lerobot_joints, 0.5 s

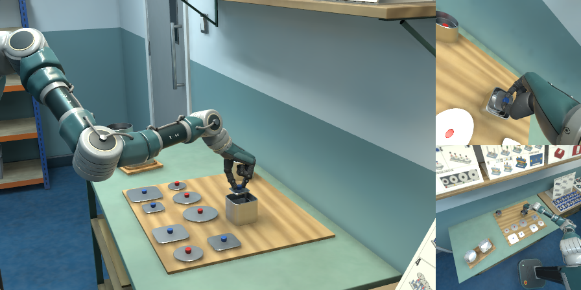R joints -47 33 61 97 39 -59 30, 149 -685 937, 1 1 -100, 40 -92 -1, 3, tips 15 34 124, 16 59 125, 7 45 63, -10 42 56, -22 42 50. Torso joints 826. Base. Camera -1221 -682 1510, 95 4 -32, 3 -100 -2
{"j1.pos": -47.1, "j2.pos": 33.4, "j3.pos": 61.3, "j4.pos": 96.6, "j5.pos": 38.5, "j6.pos": -59.2, "j7.pos": 29.5, "grip.pos": 4, "thumb_x.pos": 15.2, "thumb_y.pos": 33.8, "thumb_z.pos": 123.7, "index_x.pos": 15.7, "index_y.pos": 59.4, "index_z.pos": 124.9, "middle_x.pos": 6.9, "middle_y.pos": 45.1, "middle_z.pos": 62.7, "ring_x.pos": -10.1, "ring_y.pos": 42.2, "ring_z.pos": 56.0, "little_x.pos": -21.9, "little_y.pos": 41.9, "little_z.pos": 50.5, "t1.pos": 826.1, "forward.pos": 0.0, "left.pos": 0.0, "turn_left.pos": 0.0}

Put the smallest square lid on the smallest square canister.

{"j1.pos": -46.4, "j2.pos": 34.1, "j3.pos": 60.7, "j4.pos": 94.4, "j5.pos": 38.4, "j6.pos": -58.0, "j7.pos": 28.8, "grip.pos": 0, "thumb_x.pos": 16.3, "thumb_y.pos": 44.2, "thumb_z.pos": 120.7, "index_x.pos": 17.0, "index_y.pos": 49.3, "index_z.pos": 121.6, "middle_x.pos": 6.9, "middle_y.pos": 45.1, "middle_z.pos": 62.6, "ring_x.pos": -10.5, "ring_y.pos": 41.6, "ring_z.pos": 56.6, "little_x.pos": -21.5, "little_y.pos": 41.9, "little_z.pos": 50.4, "t1.pos": 826.1, "forward.pos": 0.1, "left.pos": 0.0, "turn_left.pos": 0.0}
